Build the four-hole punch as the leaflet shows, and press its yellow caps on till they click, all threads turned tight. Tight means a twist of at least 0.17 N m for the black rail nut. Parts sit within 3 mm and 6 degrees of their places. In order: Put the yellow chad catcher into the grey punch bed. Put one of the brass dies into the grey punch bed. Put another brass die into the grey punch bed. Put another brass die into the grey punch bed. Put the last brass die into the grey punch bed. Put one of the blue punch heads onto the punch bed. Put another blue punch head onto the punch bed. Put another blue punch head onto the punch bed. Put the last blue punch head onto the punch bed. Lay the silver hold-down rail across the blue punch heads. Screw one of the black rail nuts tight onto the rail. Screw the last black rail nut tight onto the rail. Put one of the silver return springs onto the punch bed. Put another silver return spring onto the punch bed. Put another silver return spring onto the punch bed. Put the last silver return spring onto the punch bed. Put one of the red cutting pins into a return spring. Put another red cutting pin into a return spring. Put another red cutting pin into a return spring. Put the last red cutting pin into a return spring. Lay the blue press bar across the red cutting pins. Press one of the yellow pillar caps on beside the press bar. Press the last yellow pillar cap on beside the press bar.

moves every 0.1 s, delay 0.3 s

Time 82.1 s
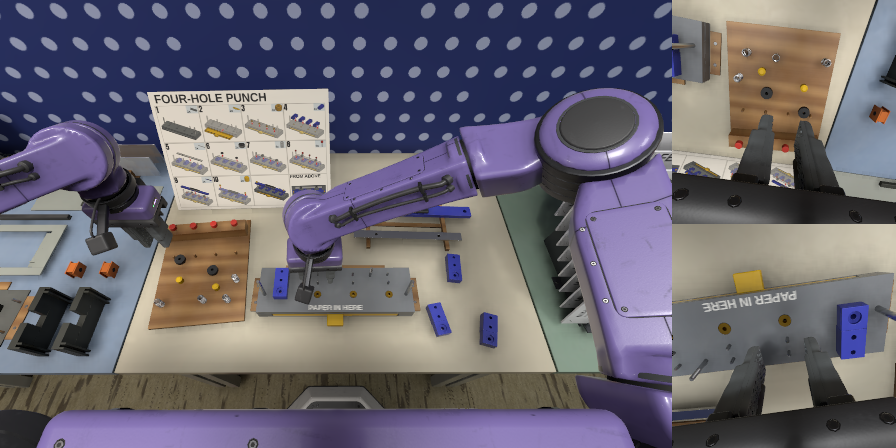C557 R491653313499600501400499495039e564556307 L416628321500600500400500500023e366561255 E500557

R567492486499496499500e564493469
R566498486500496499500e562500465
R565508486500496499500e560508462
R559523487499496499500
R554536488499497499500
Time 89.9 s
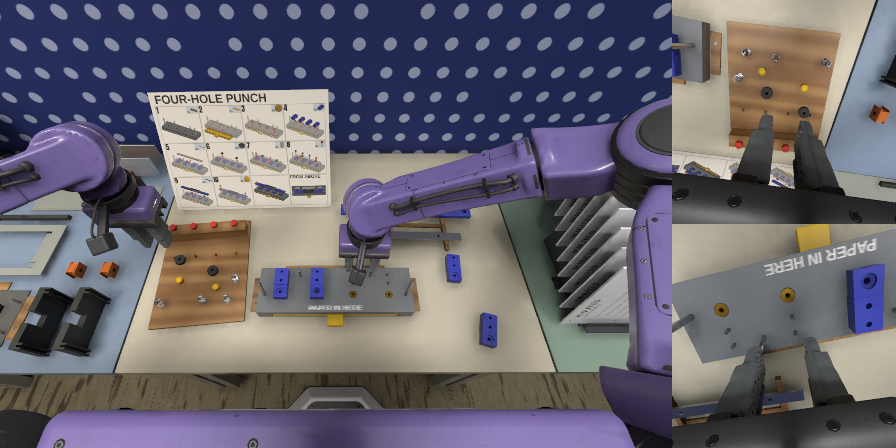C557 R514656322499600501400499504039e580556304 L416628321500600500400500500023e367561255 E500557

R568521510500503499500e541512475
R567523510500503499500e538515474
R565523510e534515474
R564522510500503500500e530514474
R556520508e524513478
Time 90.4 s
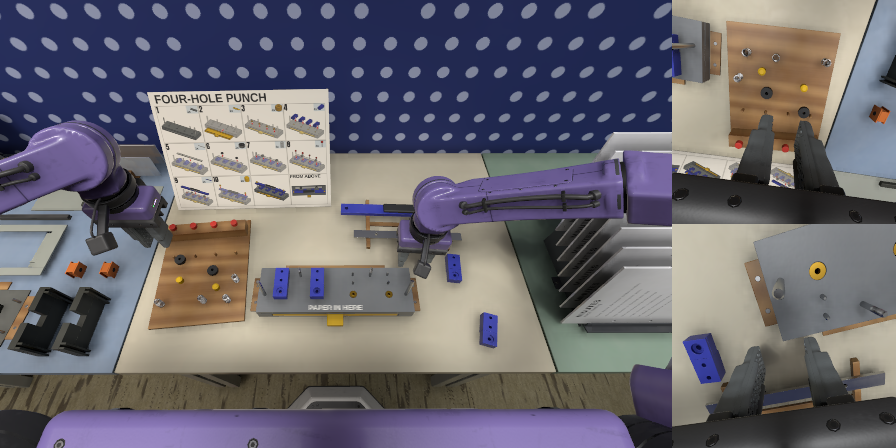C557 R543662327500600500400500508039e602559293 L416628321500600500400500500023e367561255 E500557

R545515507e517510483
R529510504500501499500e510507490
R515505502e504502495
Re501502499
hold
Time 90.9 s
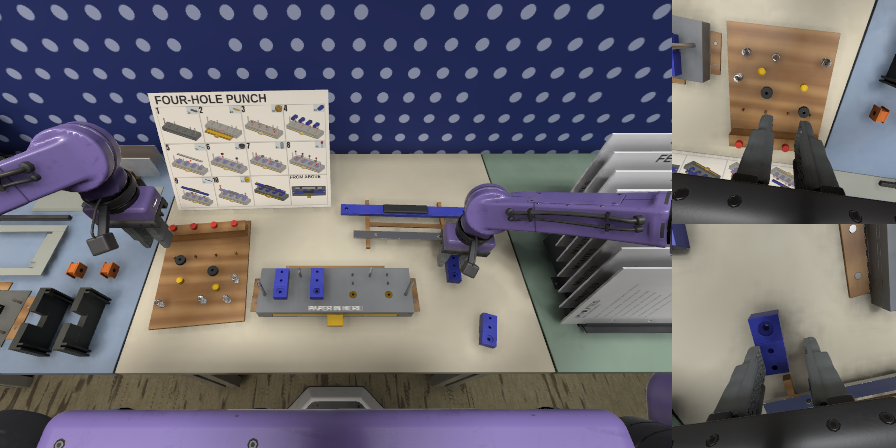C557 R567671330499600500401499511039e614565283 L416628321500600500400500500023e366561255 E500557

hold
hold
hold
R500507500
R500515501
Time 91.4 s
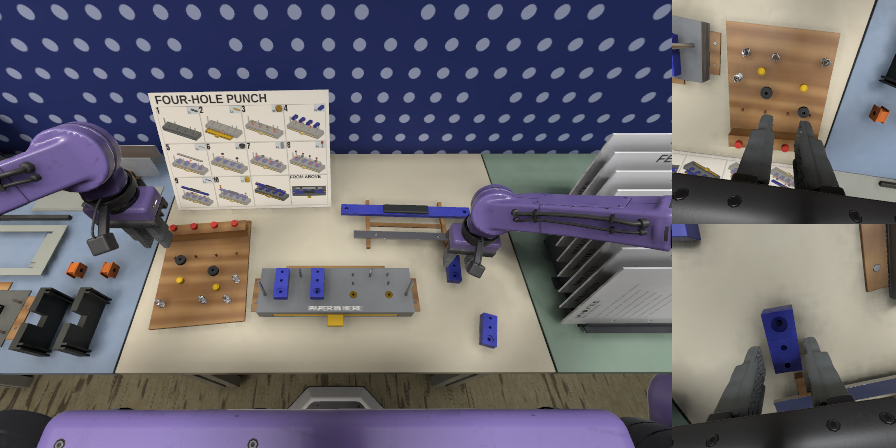C557 R570671331500600500401500512039e616566282 L416628321500600500400500500023e367561255 E500557

R500520500
R500519500
R500512500
hold
hold
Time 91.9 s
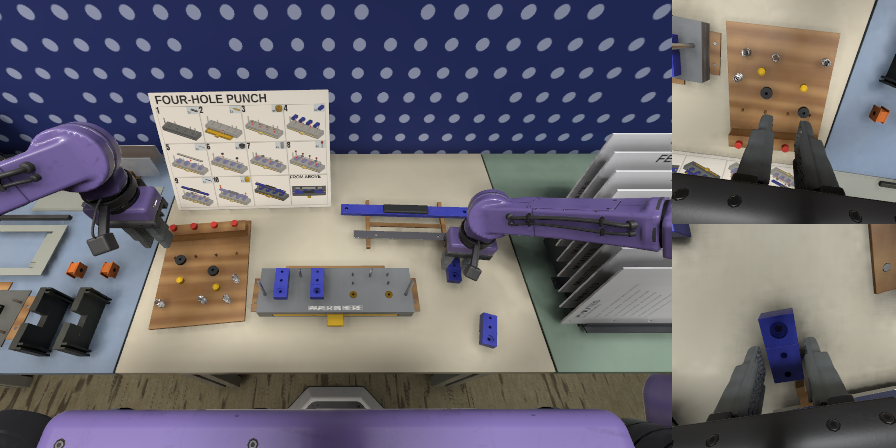C557 R570677331500600500401500512039e614568284 L416628321500600500400500500023e367561255 E500557

hold
R500500500501500500460
hold
hold
hold
hold
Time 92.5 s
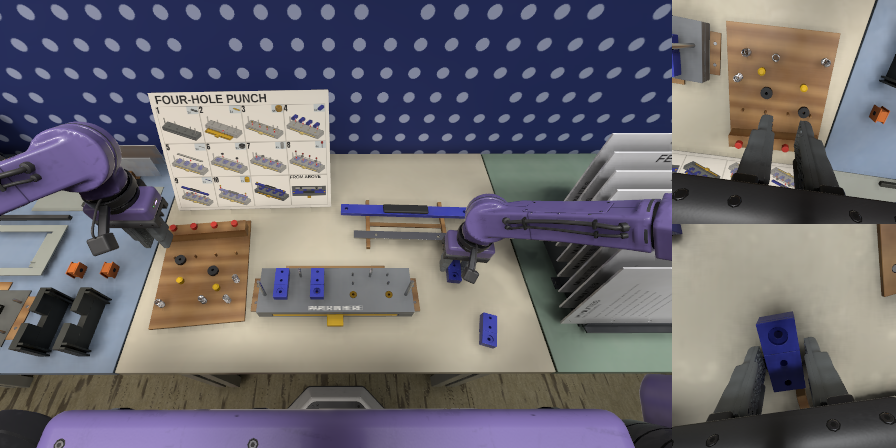C557 R570678331500600500401500512039e613569284 L416628321500600500400500500023e367561255 E500557

hold
R500491500
R499481500
R493470499
R486464496e503485494
R471461493499499500500e497482500
R459461491499498500500e490482507
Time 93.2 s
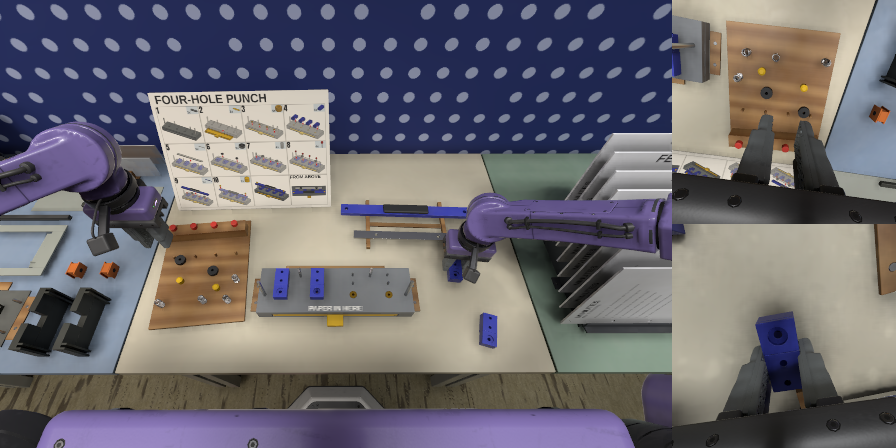C557 R570676331500600501401500512029e614567283 L416628321500600500400500500023e367561255 E500557

R450460489499497500500e485479512
R447461489499497500500e481479515
R446462488500497500500
R445466487500497500500
R442479487500497500500
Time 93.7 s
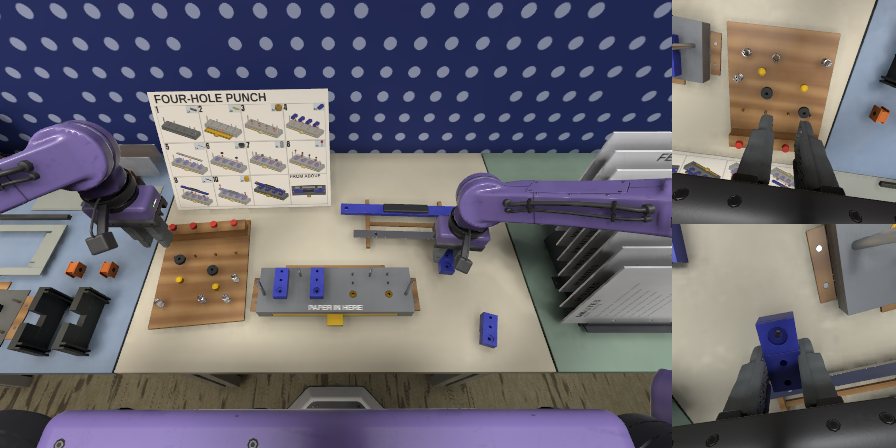C557 R557659328500600501401500510029e612559284 L416628321500600500400500500023e366561255 E500557

R440494486499496500500e458492528
R438509487499496501500e452503531
R439519487500496501500e451510530
R442524487500497501500e449514527
R447526488501497501500e451518523
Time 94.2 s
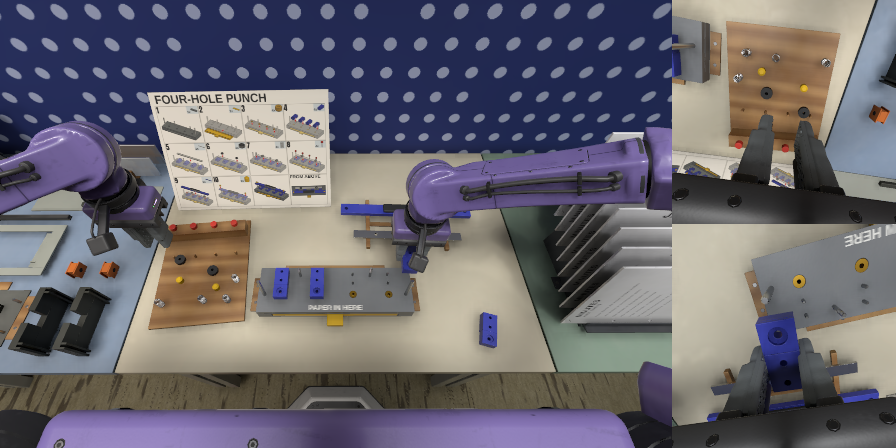C557 R531648323501600500400501505029e595551296 L416628321500600500400500500023e367561255 E500557

R463526491e463519516
R479524495e477517510
R493517498e490512505
R499509500e496506502
hold
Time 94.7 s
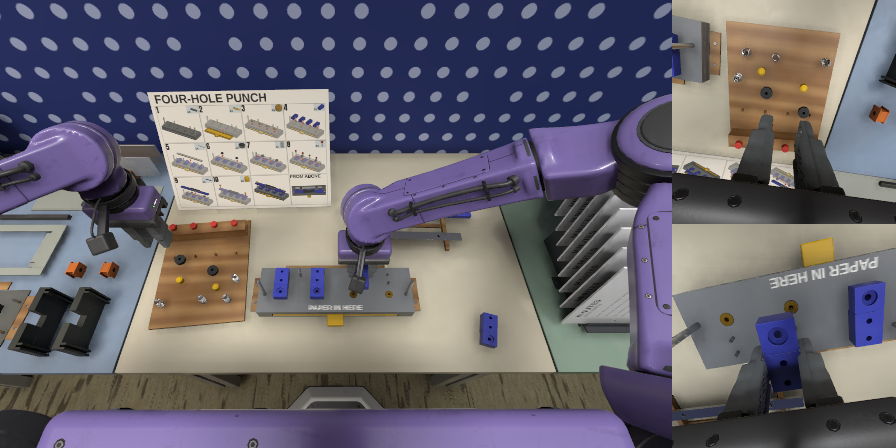C557 R510657318501600500400501501029e578556304 L416628321500600500400500500023e367561255 E500557

hold
hold
R500506501
R500512501
R501515501
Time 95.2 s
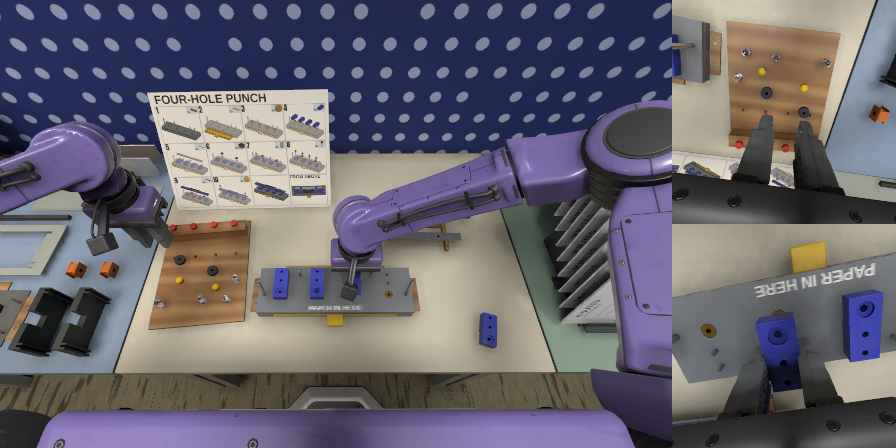C557 R508662318500600500400500501029e575559305 L416628321500600500400500500023e366561255 E500557

R500514500
R500513500
R500511500
R500507500
hold
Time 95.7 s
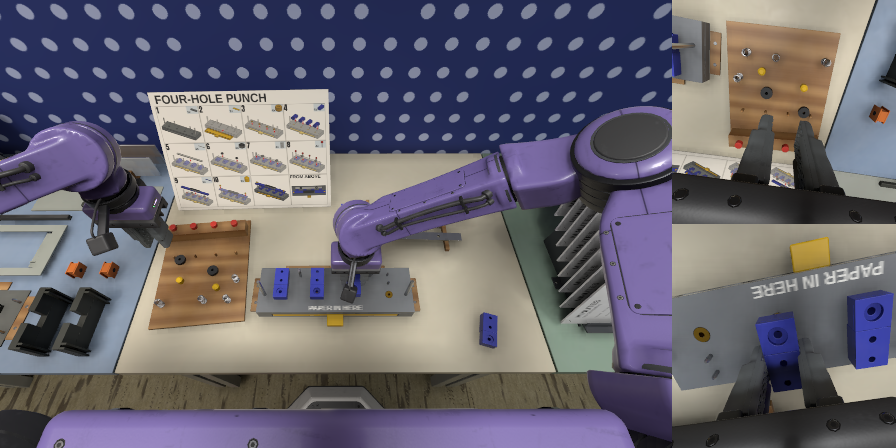C557 R508666318500600500400500501029e574561306 L416628321500600500400500500023e367561255 E500557

hold
hold
R500501500500500500510
R500501500500500500507
hold
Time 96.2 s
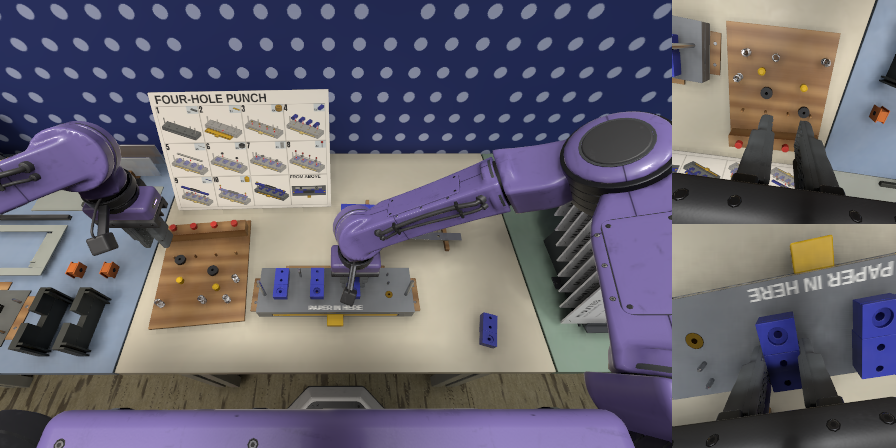C557 R508669318500600500400500501029e573563307 L416628321500600500400500500023e367561255 E500557

hold
R501495500
R500485500e505493498
R501474500e509486496
R501465499e510480494
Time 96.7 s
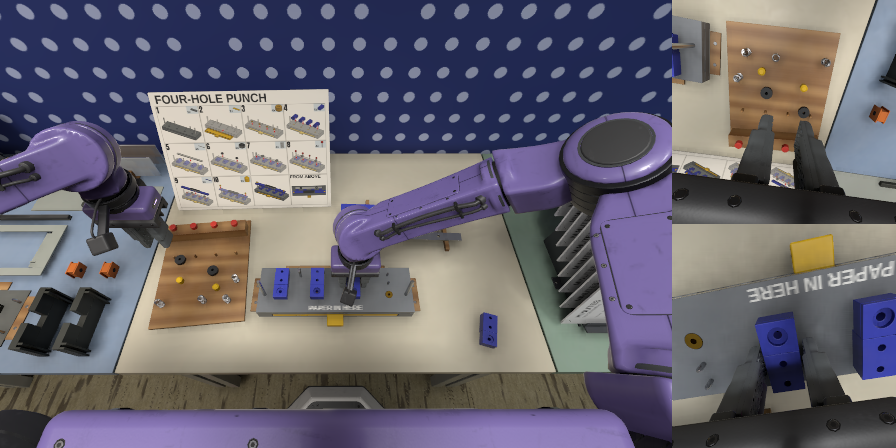C557 R508669318500600500400500501036e573563307 L416628321500600500400500500023e367561255 E500557

R511463496500501500503e519474490
R528465491500503500500e532474484
R545470486500505500500e546476477
R557476482499506500500e555480470
R562482480499506500500e560486464
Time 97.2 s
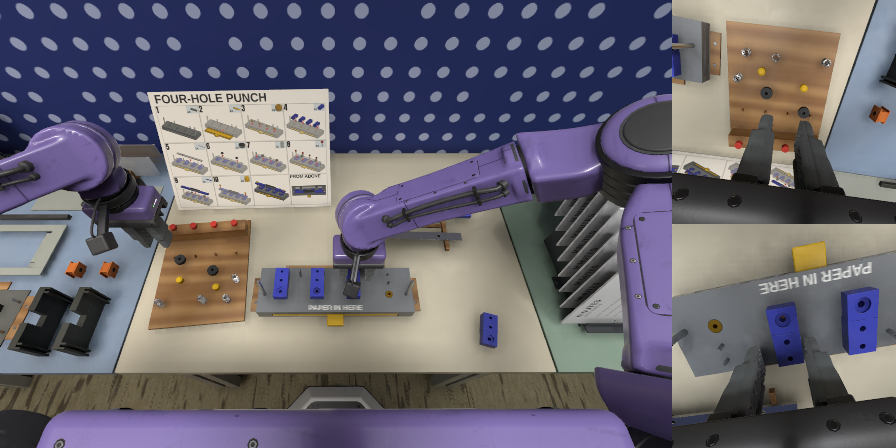C557 R511656317500600501400500502039e580554303 L417628321500600500400500500023e367561255 E500557

R564488479499507499500e560493459
R564497479499507499500e557502456
R564506479499507499500e555510452
R563516480499507499500e552519450
R561525480500507499500e546527449
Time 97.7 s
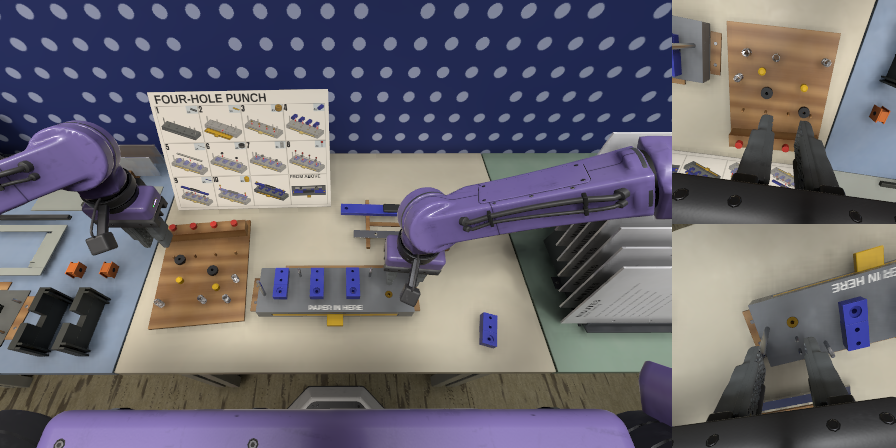C557 R536648309499600501401499511039e605549288 L416628321500600500400500500023e367561255 E500557

R559532481500507499500e541532447
R557535481500506499500e536536443
R555536481499506499500e530540440
R554535482499506499500
R548532483499505499500
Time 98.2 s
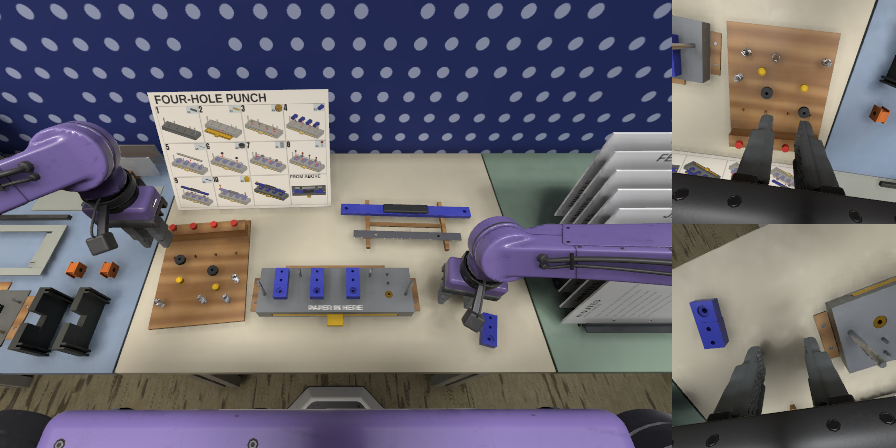C557 R559657302499600501402499520039e622557270 L416628321500600500400500500023e366561255 E500557

R538526486500504499500
R525517490500503499500
hold
hold
hold
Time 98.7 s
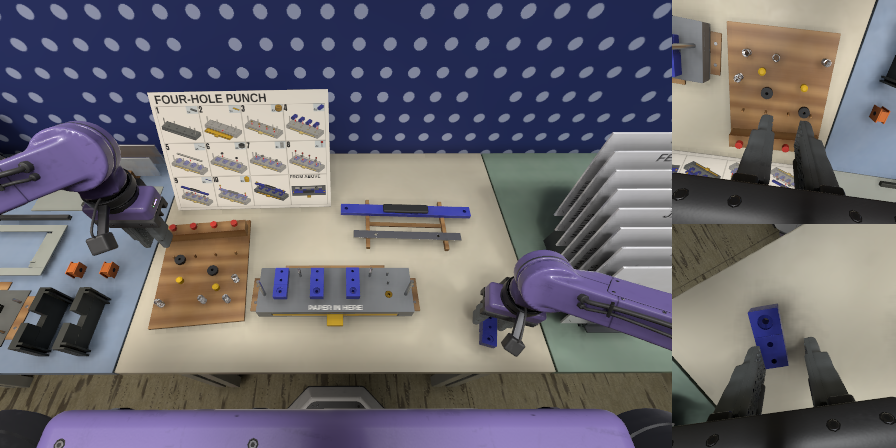C557 R580670295499600500404499528039e631578240 L416628321500600500400500500023e366561255 E500557

R501501500
hold
R501504500
R500511500
R500517501
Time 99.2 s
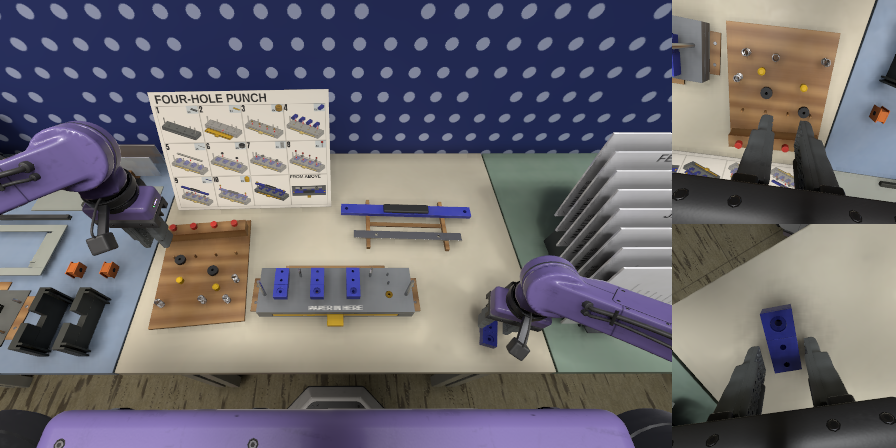C557 R581671294500600500404500529039e632579238 L416628321500600500400500500023e367561255 E500557

R500519501
R500516501
hold
hold
hold
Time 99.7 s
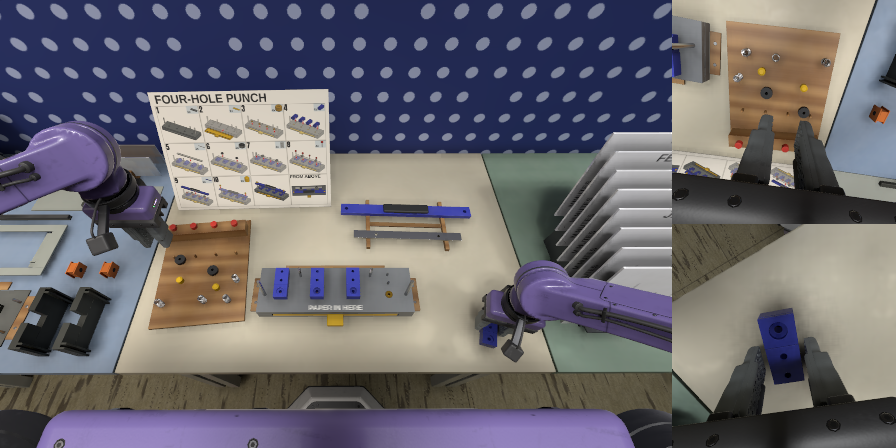C557 R582677294500600500404500529039e631572248 L416628321500600500400500500023e367561255 E500557

hold
hold
R499500500500500500460
hold
hold
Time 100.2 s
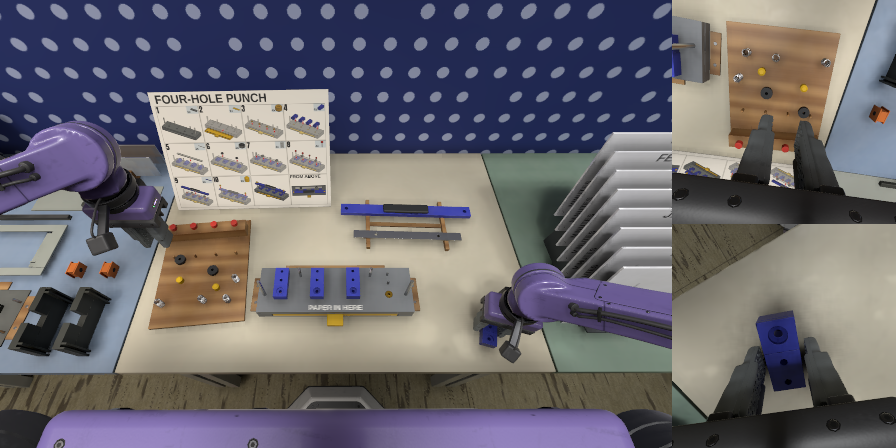C557 R582678294500600500404500529039e631572250 L416628321500600500400500500023e367561255 E500557

hold
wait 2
R501491500
R500481500
R494471503500499500500
R485466506
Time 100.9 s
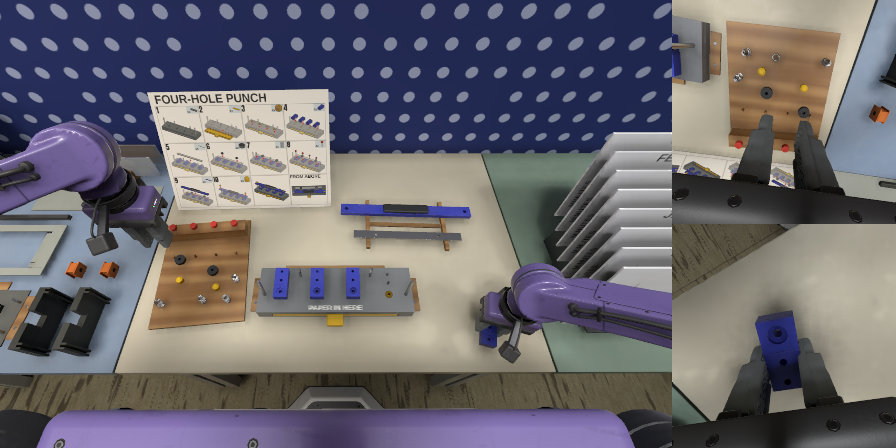C557 R581678294500600500404500528029e631571250 L416628321500600500400500500023e367561255 E500557

R471466513500496500500e495473534
R458467519500494500500e486453562
R449469523500492500500e475447575
R444468523500492500500e468454570
R444468522500491501500
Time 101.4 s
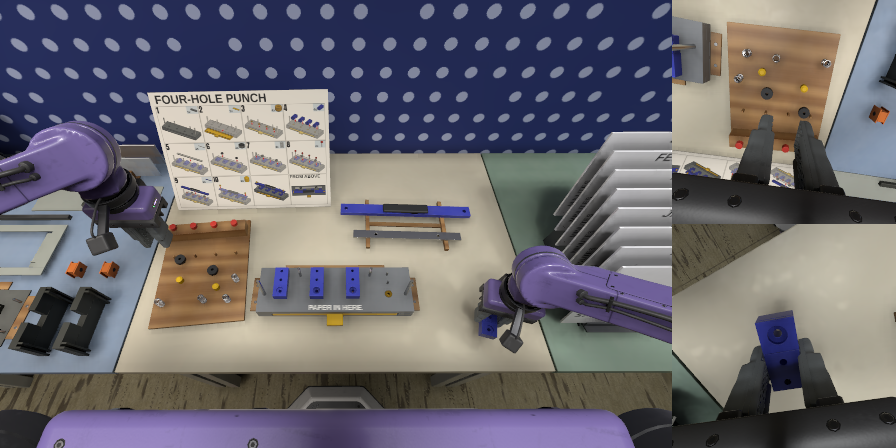C557 R575666297500600501404500526029e631573246 L416628322500600500400500500023e366561255 E500557

R444468522500491501500
R444471523500491501500
R443475524500491501500e455478544
R441485525500491501500e452488543
R442497525500491501500e452499541
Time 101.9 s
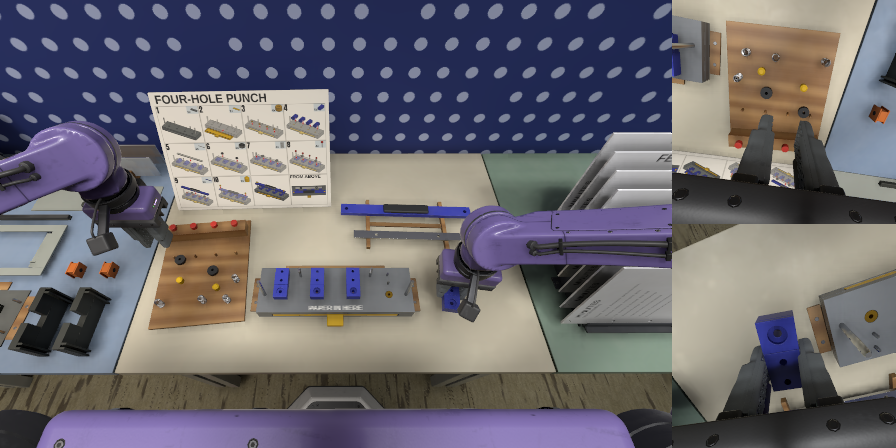C557 R553652307501600500401501514029e618554274 L416628321500600500400500500023e367561255 E500557

R453519520500493501500
R469536513500495501500
R485541506
R495534503e490520512
R499520501
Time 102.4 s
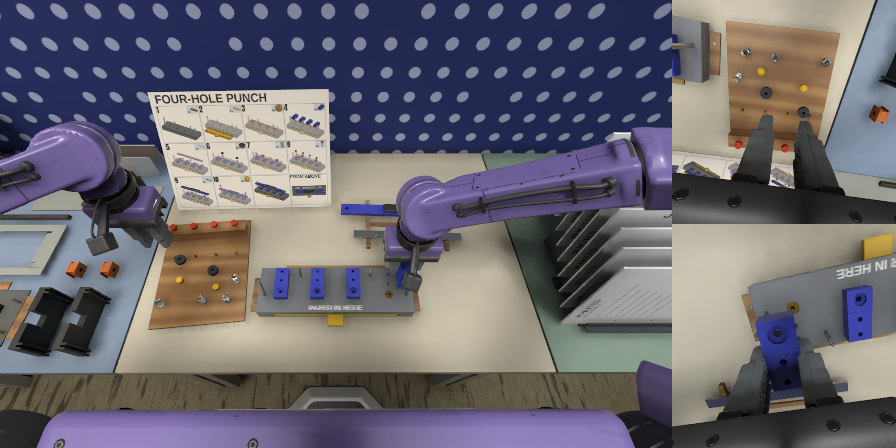C557 R530653317501600500400501501029e595550295 L417628321500600500400500500023e367561255 E500557

hold
hold
R500501500
hold
hold
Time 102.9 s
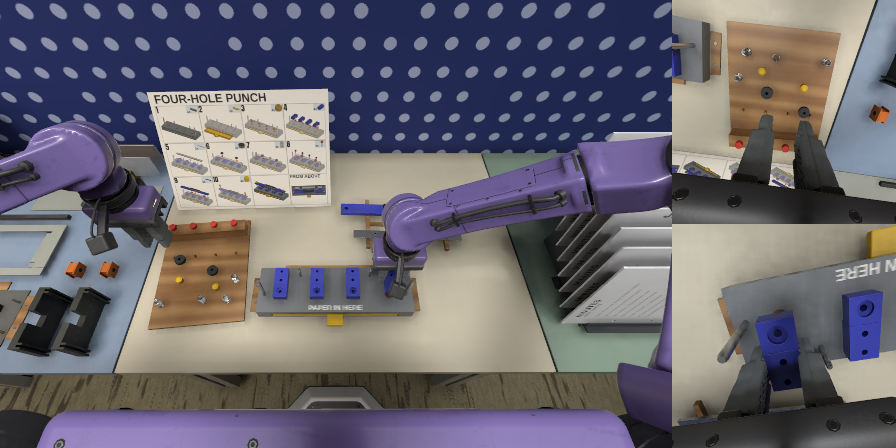C557 R528661318500600500400500500029e592556299 L416628321500600500400500500023e367561255 E500557

R500506500
R500511501
R500515500
R500514501
R500513500
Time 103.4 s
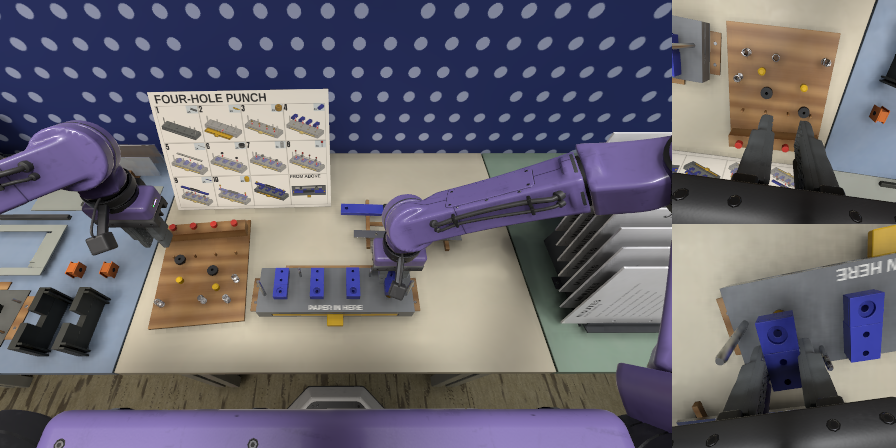C557 R528663318500600500400500500029e591557299 L416628321500600500400500500023e367561255 E500557

R500511500
R501507499
R501503500
hold
hold
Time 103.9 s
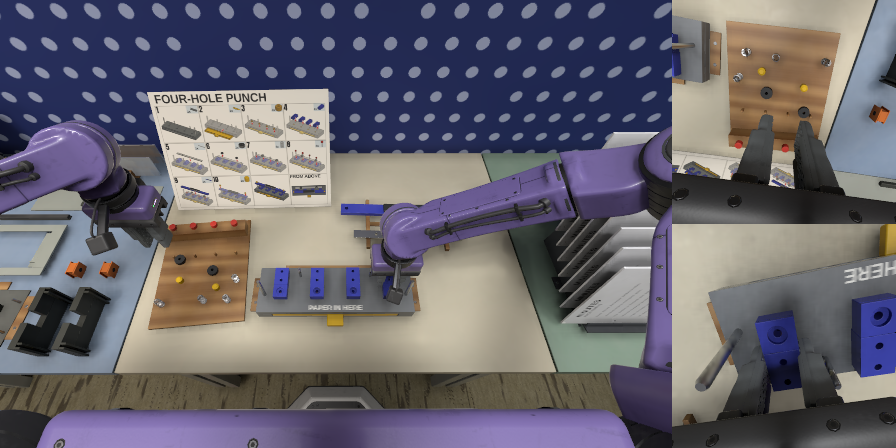C557 R528669318500600500400500500029e590559301 L416628321500600500400500500023e367561255 E500557

R500501500500500500510
R500501500500500500507
hold
hold
R500495500e505500498
R500486500
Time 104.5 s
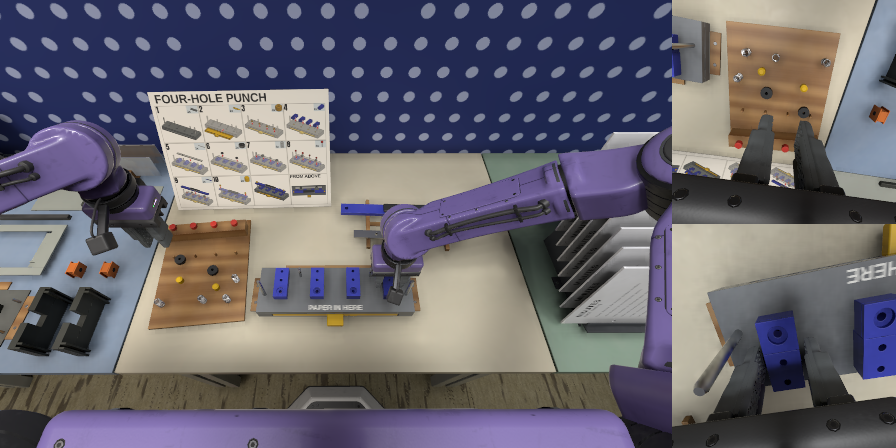C557 R528669318500600500400500500037e589560301 L416628321500600500400500500023e367561255 E500557

R502479502500496500500
R505475508500490500500
R510479515500480500495
R516488525500469500500e516504492
R521498531500460500500e517513493
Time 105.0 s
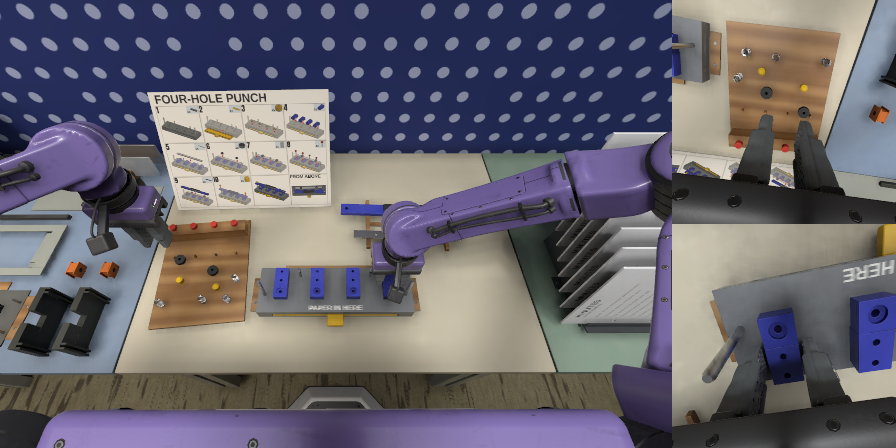C557 R528665318500600500400500498036e592557299 L416628321500600500400500500023e367561255 E500557

R524504534499456500500e515518495
R524506535500455500500e512517496
R524506535500455500500e509517497
R523507535501455500500e507519498
R523507535501455500500
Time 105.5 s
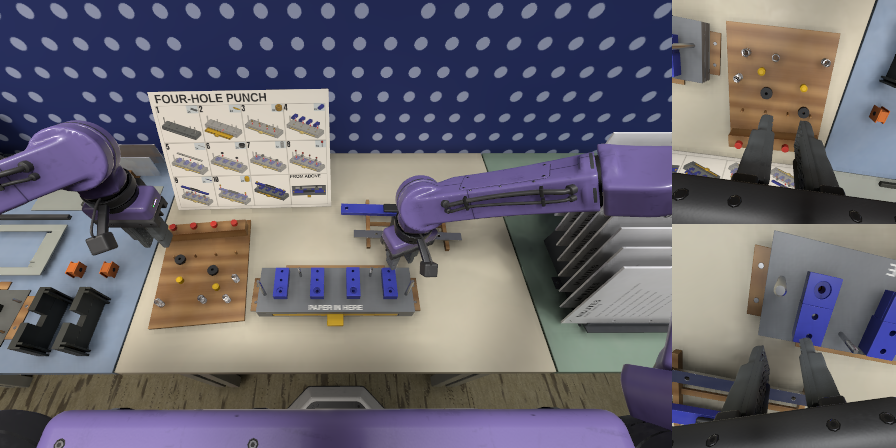C557 R535661328500600500410500456031e597560297 L416628321500600500400500500023e367561255 E500557

R523508534501456500500
R523508533501457500500
R520507529500462500500e500516501
R515506522500470500500
R510503514501481500500
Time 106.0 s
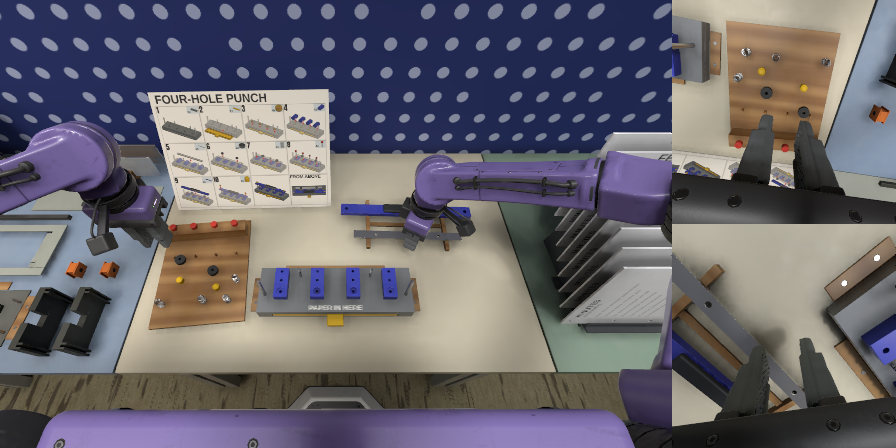C557 R545664343500600500456499410031e600567296 L416628321500600500400500500023e367561255 E500557

R505501507501490500500
hold
hold
hold
R494507500
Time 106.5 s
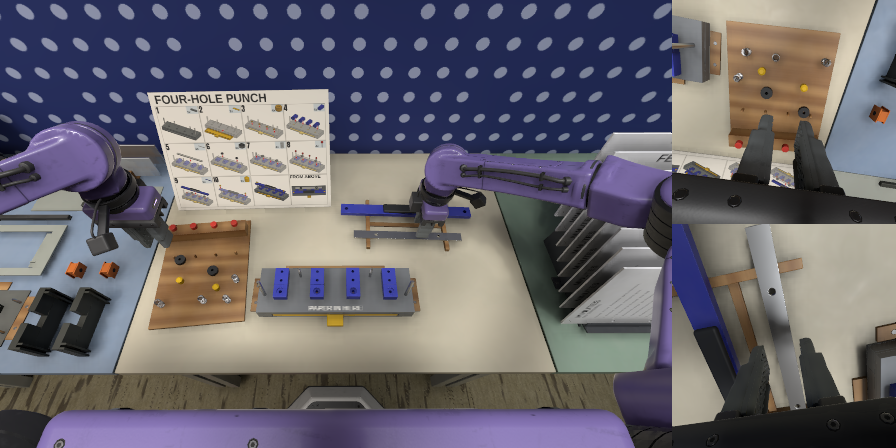C557 R551666352499600500496500400031e600572296 L416628321500600500400500500023e367561255 E500557

R488514501
R482522500
R481525501
R486524500
R493520500
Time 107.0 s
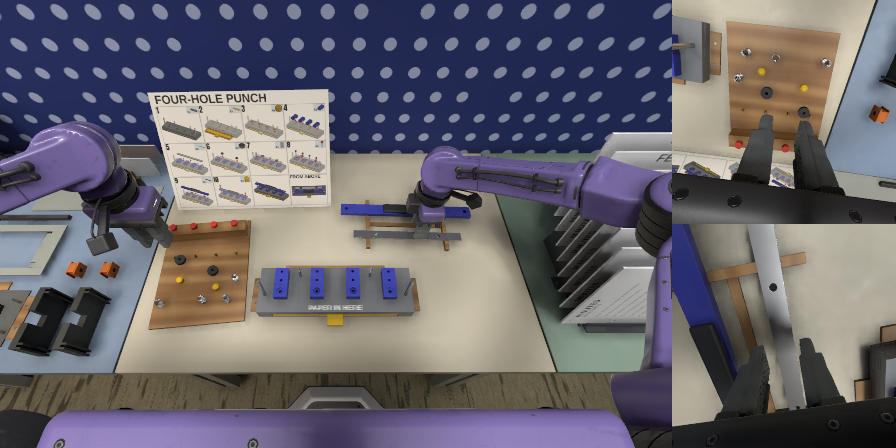C557 R548670352500600500497500400031e597574298 L416628321500600500400500500023e367561255 E500557

R498512499
hold
hold
hold
hold
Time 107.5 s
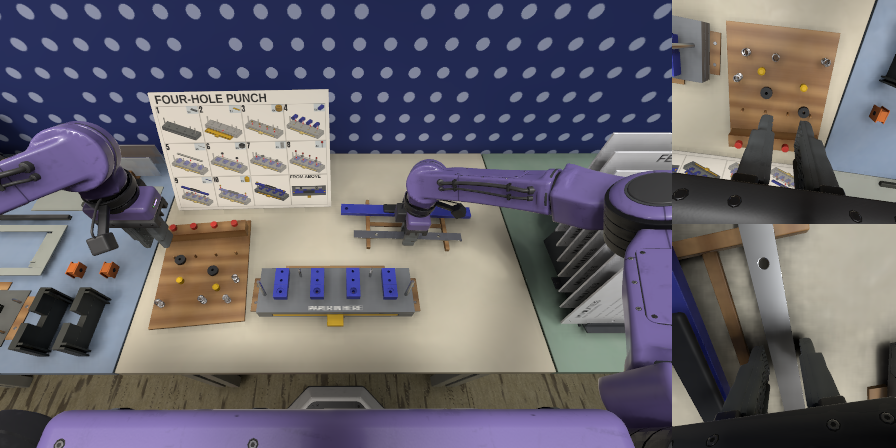C557 R544678352500600500496500400031e593578300 L416628321500600500400500500023e367561255 E500557

R500500500500500500468
hold
R500500500
hold
hold
hold
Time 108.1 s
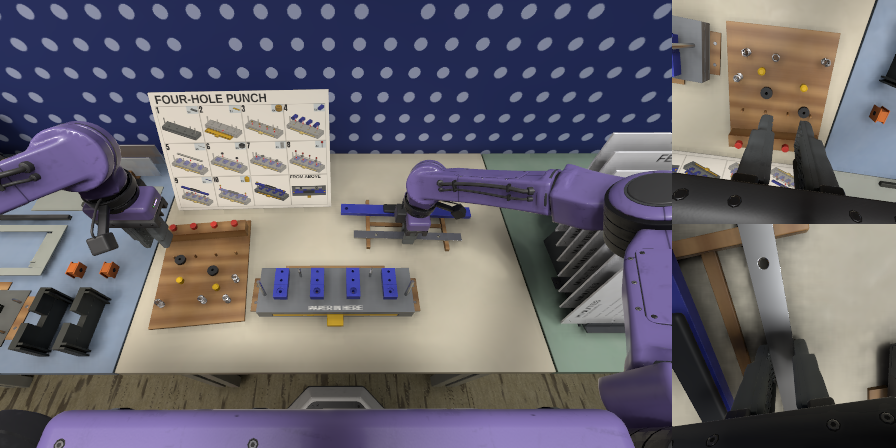C557 R544678352500600500497500400021e593578300 L416628321500600500400500500023e367561255 E500557

R500491500e504496498
R498482499e505491498
R488474493e504487499
R477472485e500484501
R463475475e494485504
R453477469500499500500
R448480465
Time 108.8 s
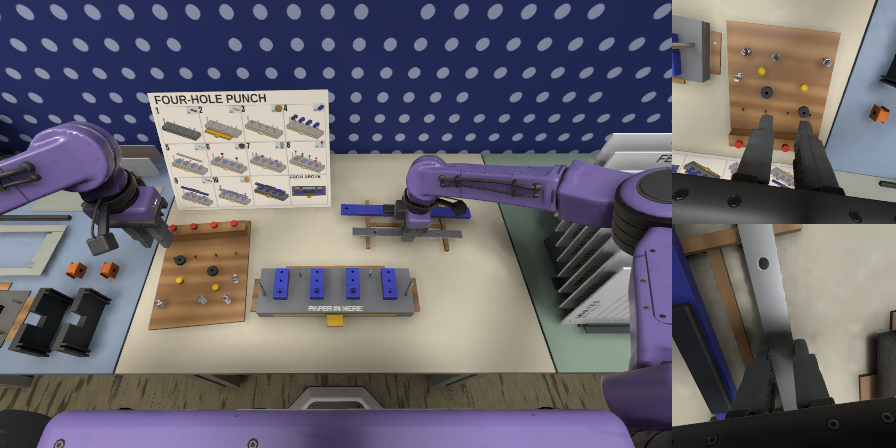C557 R541671350500600500496500400021e594574300 L416628321500600500400500500023e366561255 E500557

R446480465500498500500
R446480464e474487510
R446481464
R447484464500499500500
R450489466500498500500
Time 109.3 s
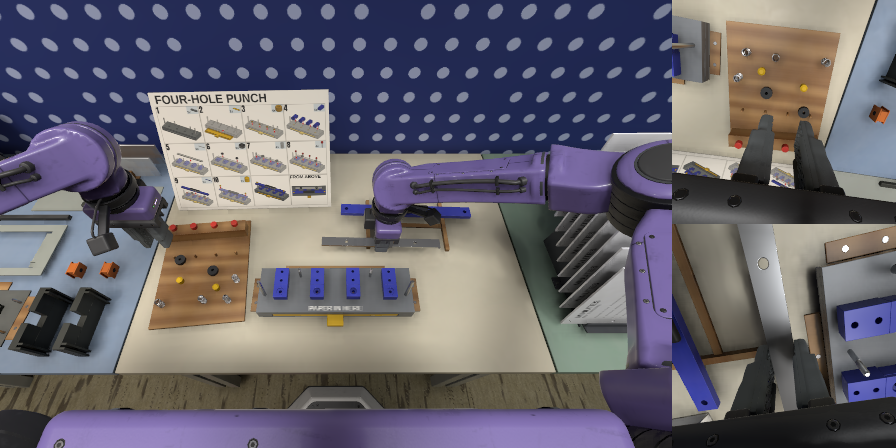C557 R520662336500600500498500400021e586567303 L416628321500600500400500500023e367561255 E500557

R458493472e469496507
R469497479
R482498488
hold
hold
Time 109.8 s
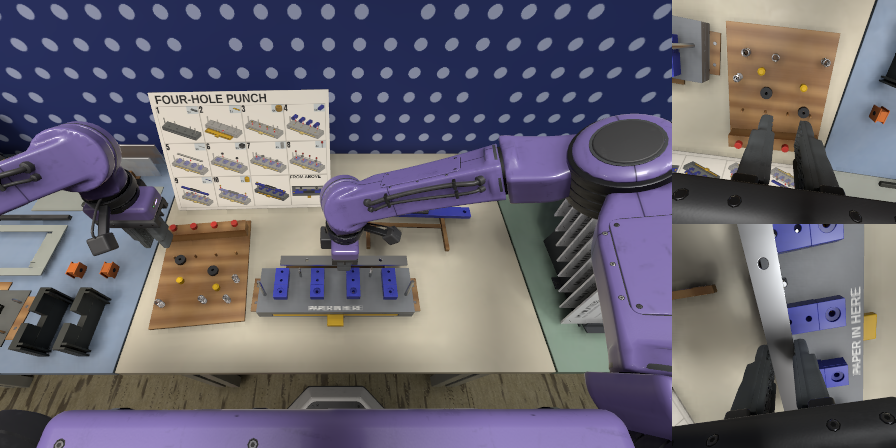C557 R501658324500600501499501400021e574564306 L416628321500600500400500500023e367561255 E500557

hold
hold
R500505500
R501511500
R501514500
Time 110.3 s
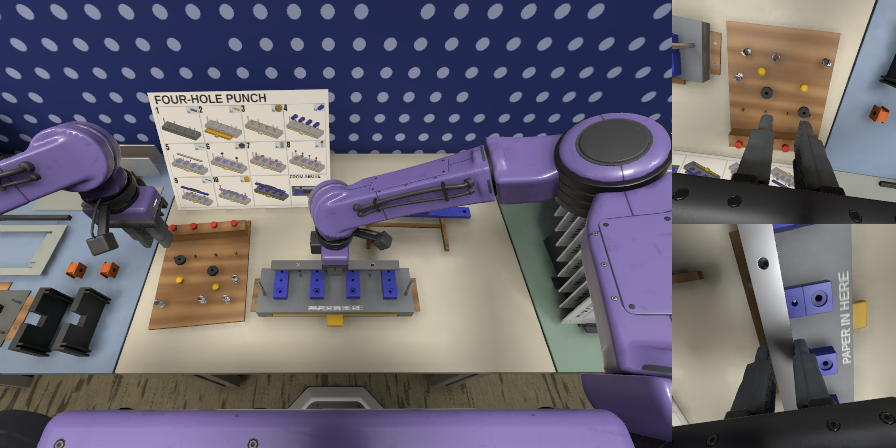C557 R498657322500600500500500400021e571564307 L416628321500600500400500500023e367561255 E500557

R501513500
R500511500
R500510499
R500510499
R500510500e501508500
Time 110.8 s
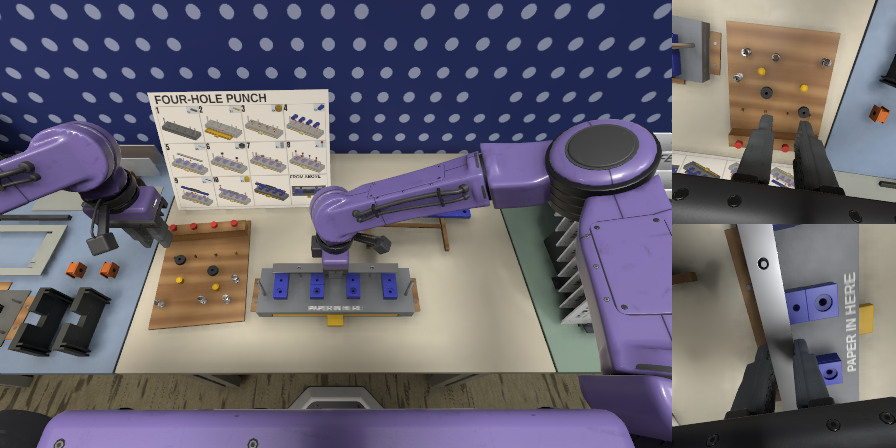C557 R498662322500600500500500400021e570566307 L416628321500600500400500500023e367561255 E500557

Le500500500
R500503500
hold
hold
hold
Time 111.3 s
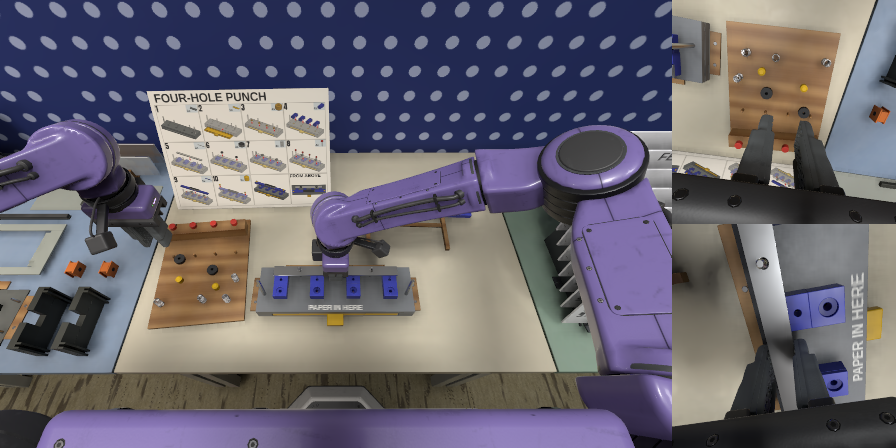C557 R498666322500600500500500400021e569569308 L416628321500600500400500500023e367561255 E500557

R500501500499500500510
R500501500500500500508
hold
hold
R501498499 L500501500
R501489499 L502509501
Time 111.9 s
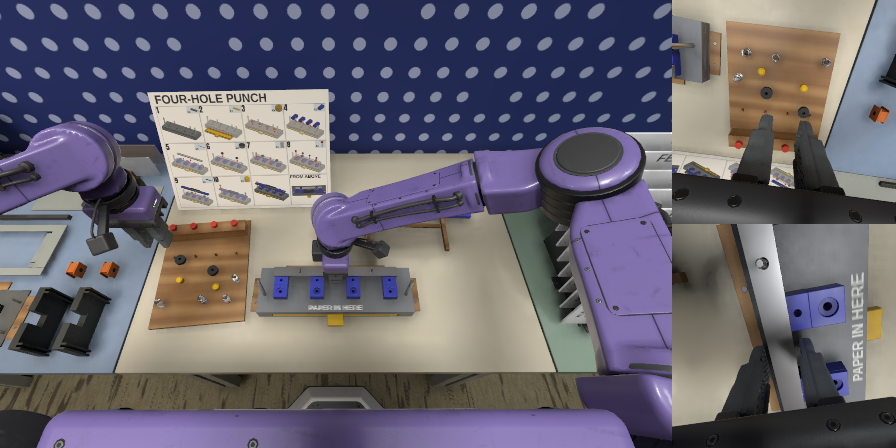C557 R498666322500600500500500400029e569569308 L416628321500600500400500500023e367561255 E500557

R504480500500501500500e509489498 L504521503500500500508
R518472500499510500500e520481495 L507537506
R536470501499520500500e535476490 L509550509
R552471500499529500500e549471483 L511559510
R562473499500534500500e554472477 L513563511
